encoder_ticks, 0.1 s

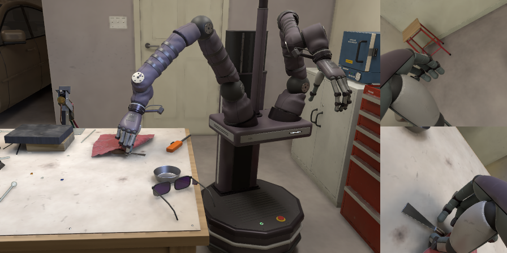R joints 44 12 -31 100 56 24 -99, 254 -740 776, -7 -22 -97, 90 -43 3, 9, tips 15 24 140, 15 61 141, 7 35 80, -9 32 70, -22 32 63. L joints -85 42 -54 94 -9 42 44, 555 -102 993, 0 0 -100, -100 0 0, 114, tips 15 24 137, 21 -109 141, 4 -109 141, -13 -110 136, -28 -111 118. Torso joints 370. Camera 1421 -958 1276, -88 35 -32, 37 93 2
2547,2186,1700,3181,2690,2319,925,9,15,24,140,15,61,141,7,35,80,-9,32,70,-22,32,63,1078,2522,1439,3114,1948,2527,2546,114,15,24,137,21,-109,141,4,-109,141,-13,-110,136,-28,-111,118,370

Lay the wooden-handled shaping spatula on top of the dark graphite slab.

2550,2186,1702,3182,2695,2319,920,8,14,25,140,15,57,141,6,35,80,-9,32,70,-22,32,62,1078,2522,1439,3114,1948,2527,2546,114,15,24,137,21,-109,141,4,-109,141,-13,-110,136,-28,-111,118,370
